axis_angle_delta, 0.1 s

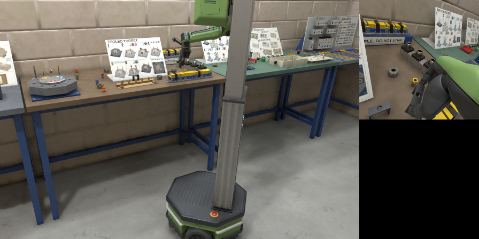R 327 -503 992, 27 -9 -96, -12 -99 6, 27, tips 14 18 124, 14 74 125, 6 45 62, -11 43 56. Base. Camera -205 1550 1472, 23 -88 -41, -96 -26 3

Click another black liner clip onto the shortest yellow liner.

position: -0.1 1.7 0.0; rotation: 0.01 0.11 0.99 16.1; gripper: 1.1; thumb: 0.2 3.2 -0.9; index: 0.5 -3.1 -1.0; middle: 0.0 -0.1 0.1; ring: 0.0 0.0 0.0
base: 0.0 0.0 0.0
